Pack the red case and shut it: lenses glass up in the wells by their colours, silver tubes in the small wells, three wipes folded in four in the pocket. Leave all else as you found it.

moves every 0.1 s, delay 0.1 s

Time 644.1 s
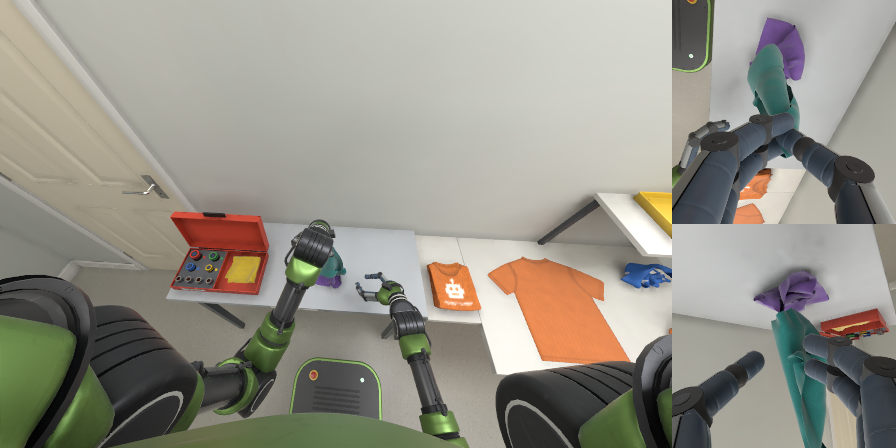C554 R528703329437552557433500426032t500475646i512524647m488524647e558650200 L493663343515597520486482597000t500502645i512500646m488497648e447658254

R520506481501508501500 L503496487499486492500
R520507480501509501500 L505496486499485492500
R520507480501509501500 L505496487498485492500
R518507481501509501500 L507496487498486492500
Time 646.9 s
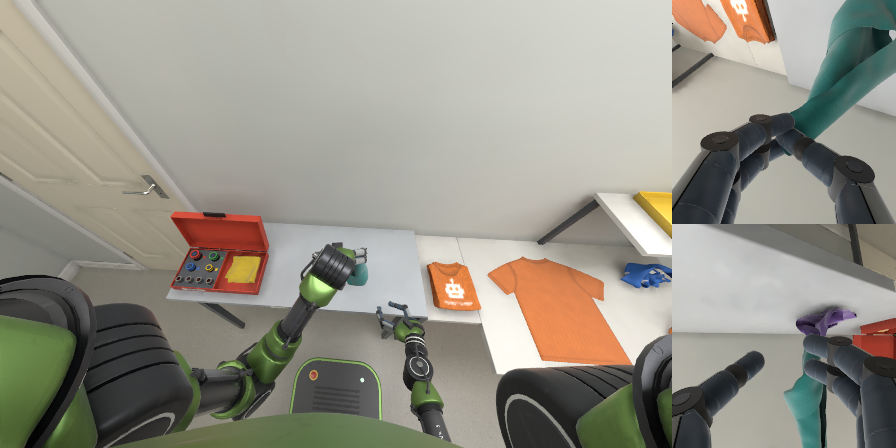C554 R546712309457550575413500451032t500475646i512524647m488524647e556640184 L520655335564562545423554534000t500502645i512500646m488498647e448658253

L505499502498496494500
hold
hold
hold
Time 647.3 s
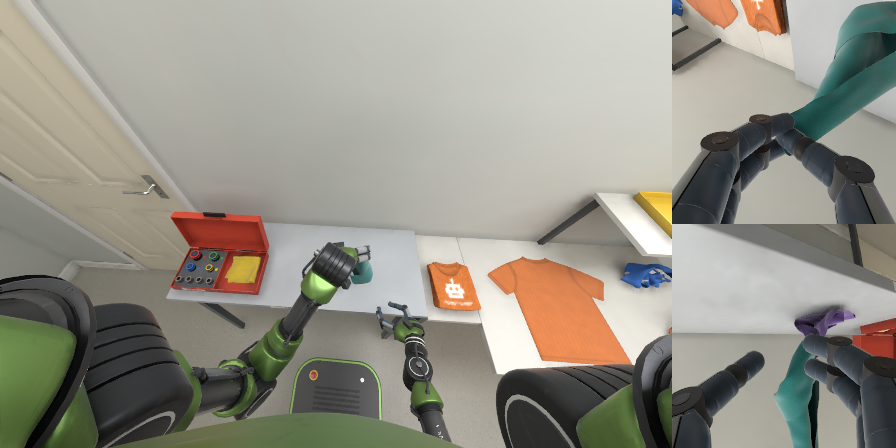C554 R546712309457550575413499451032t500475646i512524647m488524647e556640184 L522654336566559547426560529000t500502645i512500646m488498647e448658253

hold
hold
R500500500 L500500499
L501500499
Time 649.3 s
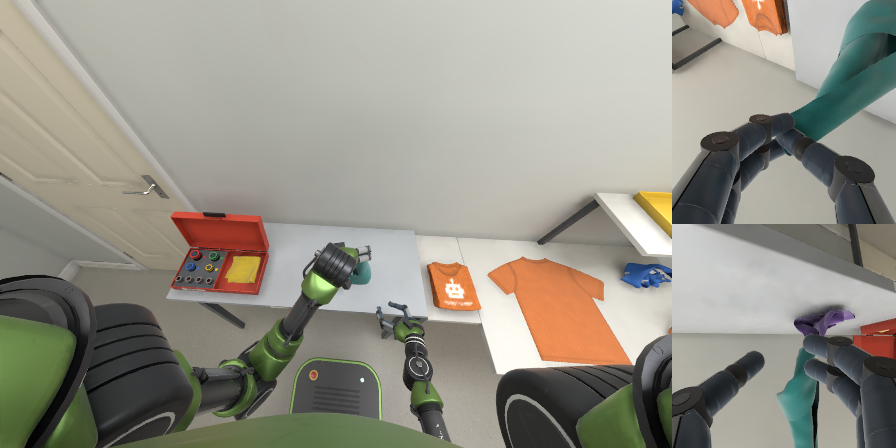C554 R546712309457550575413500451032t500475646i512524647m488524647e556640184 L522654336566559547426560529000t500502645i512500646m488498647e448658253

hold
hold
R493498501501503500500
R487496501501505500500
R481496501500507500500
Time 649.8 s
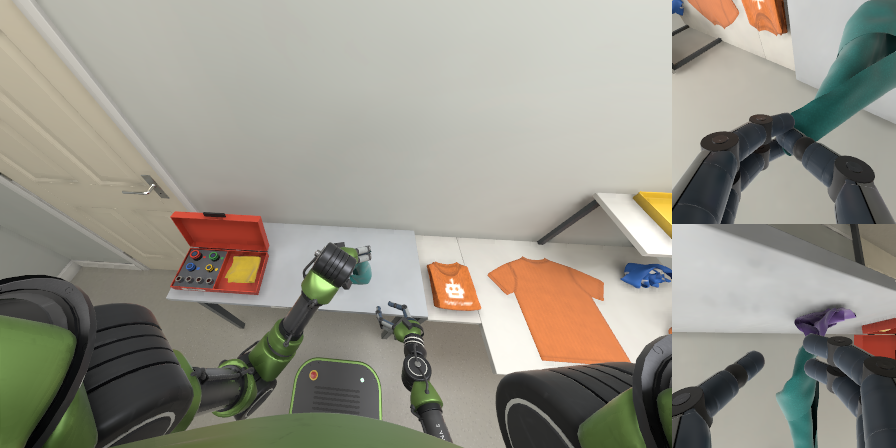C554 R545712309458549576412500452032t500475646i512524647m488524647e559640184 L522654336566559547426560529000t500502645i512500646m488498647e448658253

R480496501499508499500
R477496501499509499500
R474495501500509499500
R467493502500511500500
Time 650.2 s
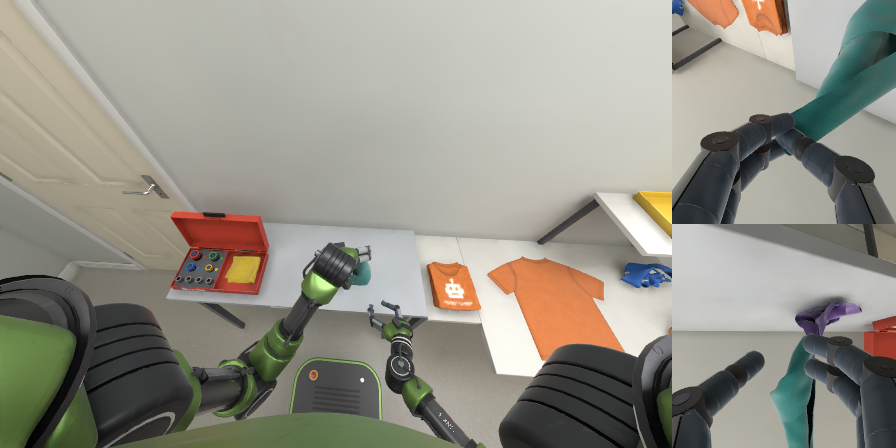C554 R536710310467550580407500462032t500475646i512524647m488524647e588643201 L522654336566559547426560529000t500502645i512500646m488498647e448658253

R462492502500513500500
R458491501500515500500
R458491501500515500500
R464492501500512499500
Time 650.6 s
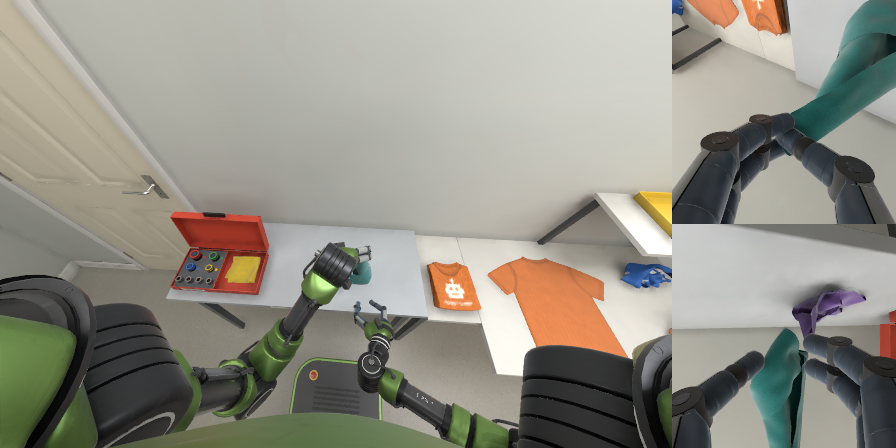C554 R523707311481549585402500479032t500475646i512524647m488524647e588651222 L522655336566559547426560529000t500502645i512500646m488498647e448658253

R472493501499509500500
R484496500499506500500
hold
hold
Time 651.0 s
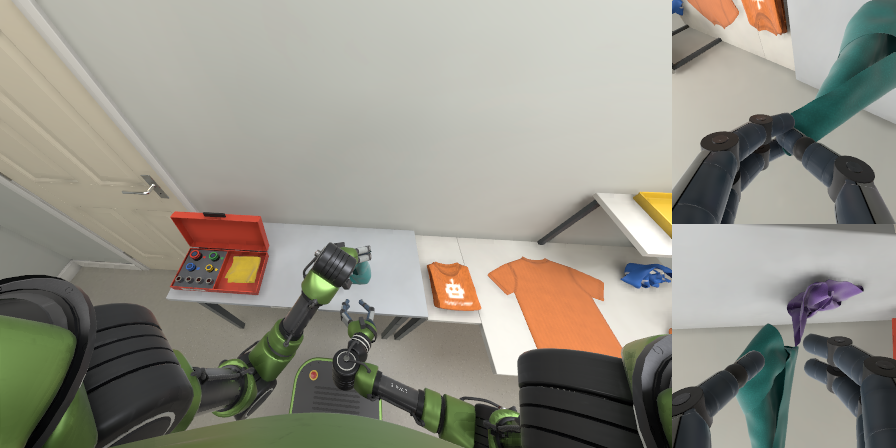C554 R516706311489550586401500487032t500475646i512524647m488524647e581654228 L523654336566559547426560529000t500502645i512500646m488498647e448658253

hold
hold
hold
hold
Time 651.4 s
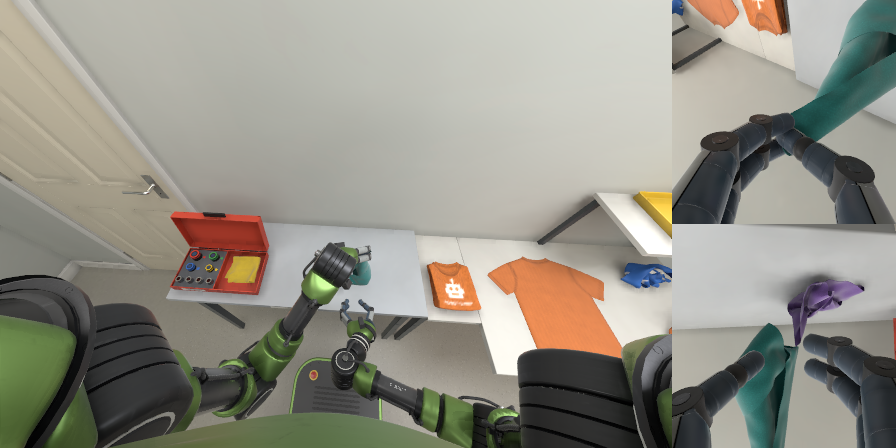C554 R516706311489550586401500487032t500475646i512524647m488524647e580654228 L522654336566559547426560529000t500502645i512500646m488498647e448658253

hold
R500502503500499500500t500495500i500505500m500505500
R502504508
R503507513500498500500
R504508517501498500500
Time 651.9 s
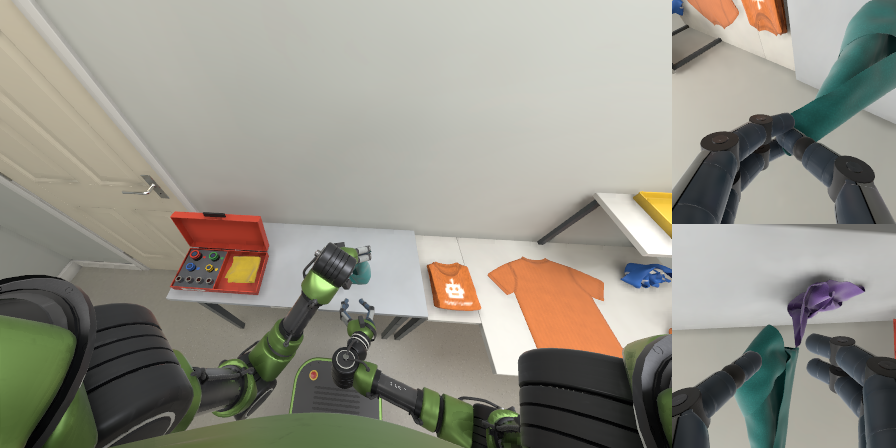C554 R516707313488550586401500487040t500471646i512528647m488528647e580654227 L523654336566559547426560529000t500502645i512500646m488498647e448658253

R504509518501497500500
R504509519500497500500
R504509519500497500500
R504509518
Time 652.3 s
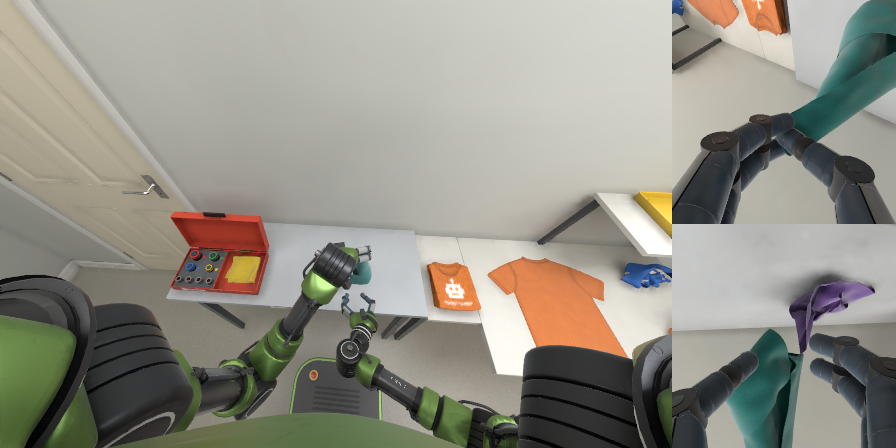C554 R518710320485550585401499483042t500470646i512529647m488529647e576655224 L522654336566559547426560529000t500502645i512500646m488498647e448658253

R504508515500498500500
R503506511500498500500
R502503506
hold
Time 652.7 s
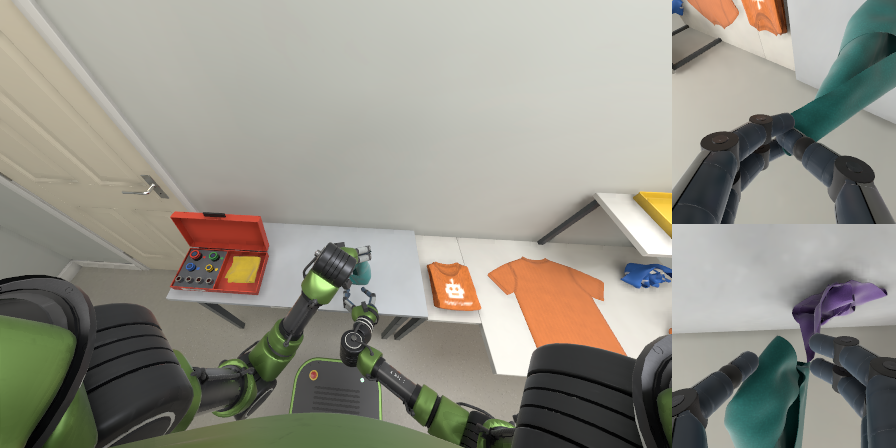C554 R519713325483550585402500481042t500470646i512529647m488529647e574655223 L522654336566559547426560529000t500502645i512500646m488498647e448658253

hold
hold
hold
hold
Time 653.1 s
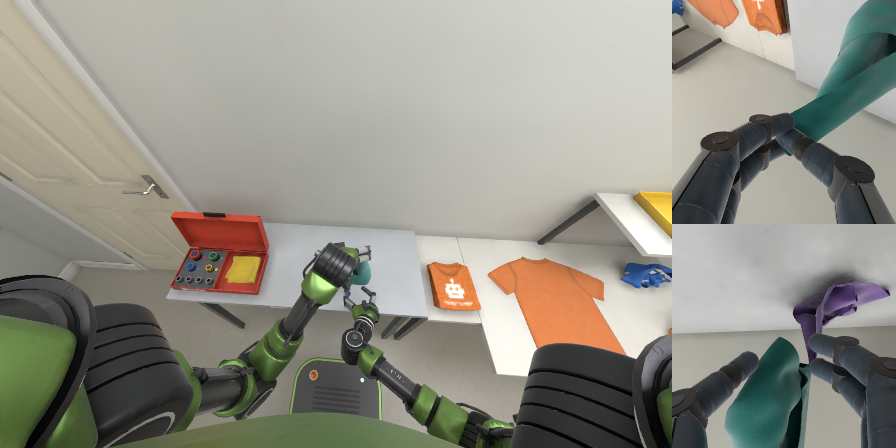C554 R519713326483550585402500480042t500470646i512529647m488529647e574655223 L522654336566559547426560529000t500502645i512500646m488498647e448658253

hold
hold
R499501501
R499502504
R499504507
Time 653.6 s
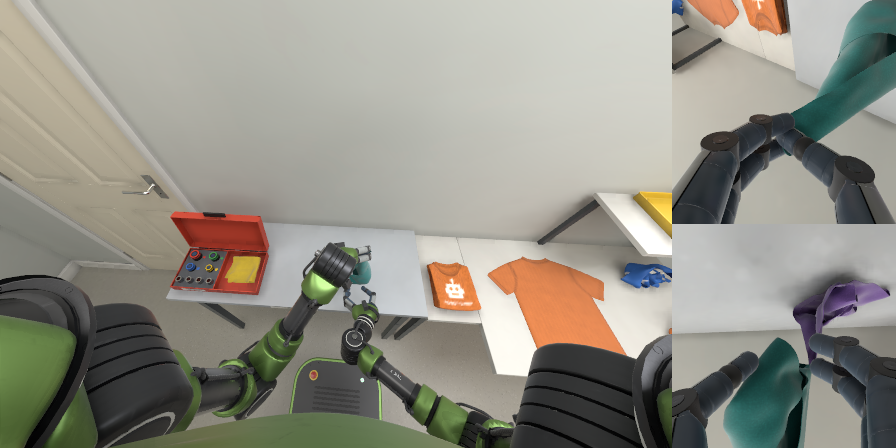C554 R519713326483550585402500480042t500470646i512529647m488529647e574655223 L522654336566559547426560529000t500502645i512500646m488498647e448658253

R499506510
R498507512
R498508514
R498507515
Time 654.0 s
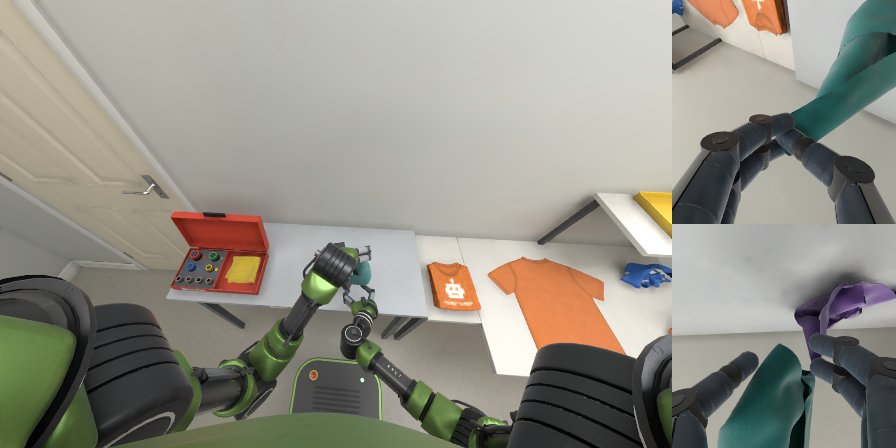C554 R519716331483550585402500480042t500470646i512529647m488529647e569656225 L522654336566559547426560529000t500502645i512500646m488498647e448658253

R499505515
R498502516
R498501516
R498500515
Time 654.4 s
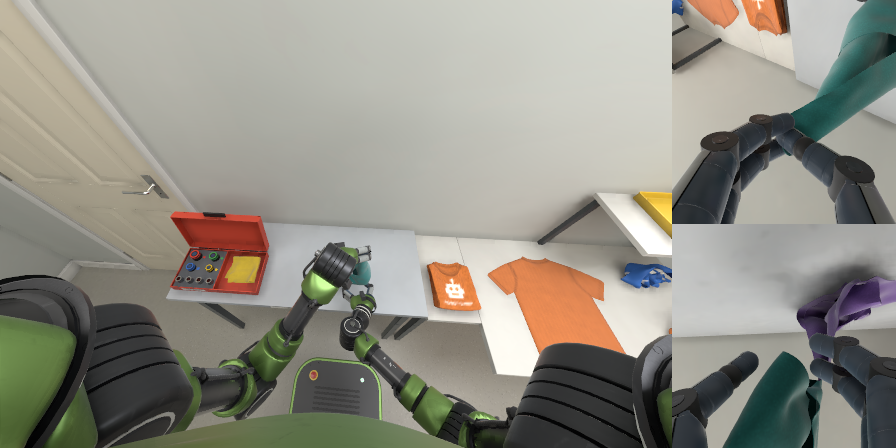C554 R518718337483550585402499480042t500470646i512529647m488529647e565657228 L523654336566559547426560529000t500502645i512500646m488498647e448658253

R498499513
R498499509
R499499506
hold
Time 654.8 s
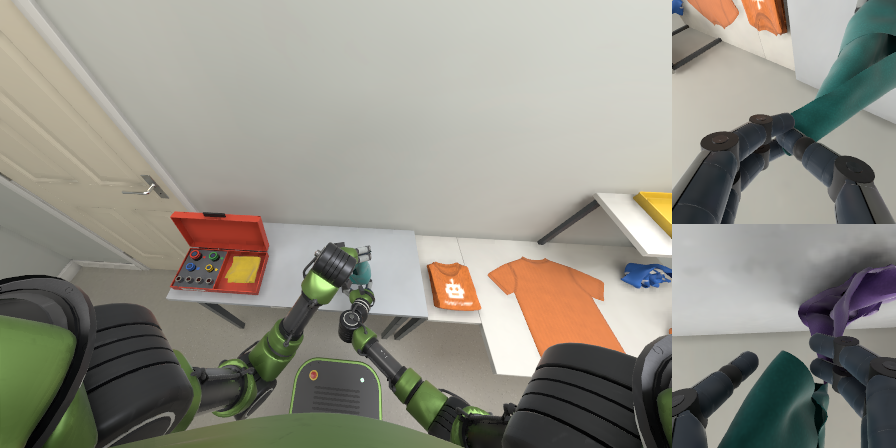C554 R518718341483550585402500480042t500470646i512529647m488529647e563658229 L523655336566559547426560529000t500502645i512500646m488498647e448658253

hold
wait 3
R500498496
R500496493
R500495491
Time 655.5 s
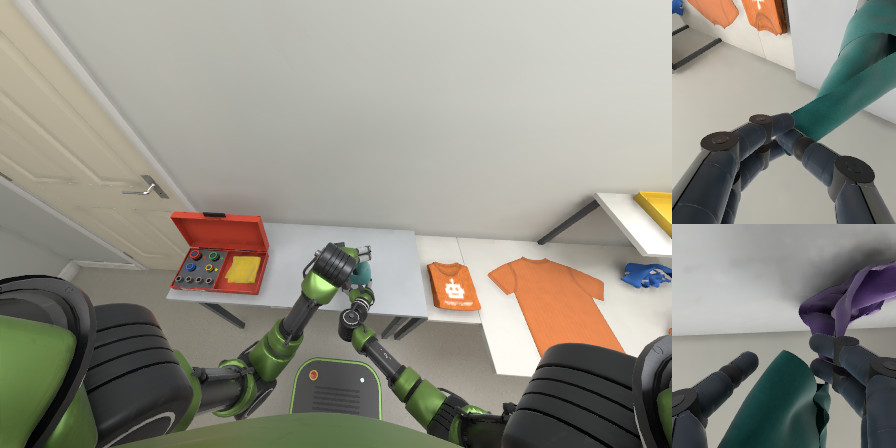C554 R518717341483550585402500480042t500470646i512529647m488529647e563658229 L522655336566559547426560529000t500502645i512500646m488498647e448658253

R500495491
hold
hold
hold
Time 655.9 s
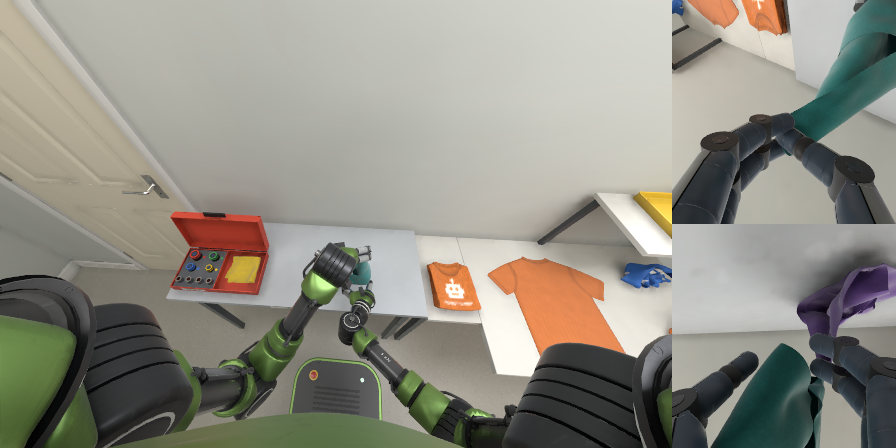C554 R518716338483550585402500480042t500470646i512529647m488529647e565657228 L523654336566559547426560529000t500502645i512500646m488498647e448658253

R500499499
hold
Rt500504500i500495500m500495500
Rt500505500i500494500m500494500
Rt500505500m500494500
Rt500505500i500494500m500494500
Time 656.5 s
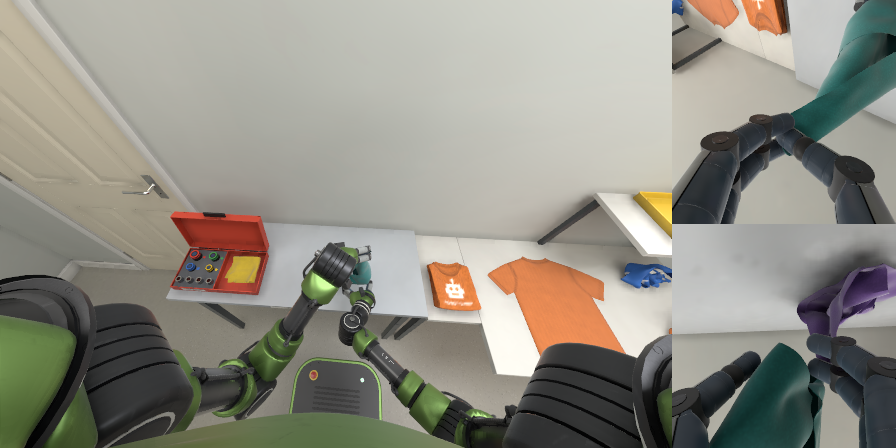C554 R518716338483550585402500480036t500473646i512526647m488526647e565657228 L523654336566559547426560529000t500502645i512500646m488498647e448658253

Rt500505500i500494500m500494500
Rt500505500i500494500m500494500
Rt500505500i500494500m500494500
Rt500505500i500494500m500494500
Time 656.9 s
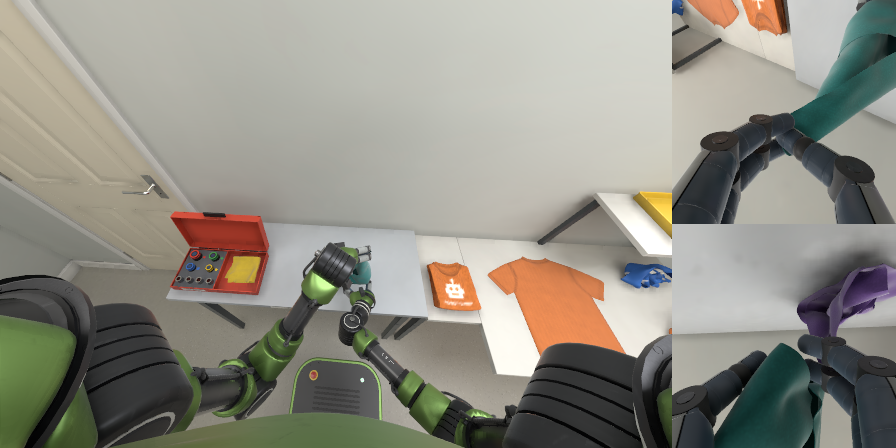C554 R518716338483550585402500480021t500480646i512518647m488518647e565657228 L523654336566559547426560529000t500502645i512500646m488498647e448658253

Rt500505500i500494500m500494500
Rt500505500i500494500m500494500
Rt500505500i500494500m500494500
Rt500505500i500494500m500494500
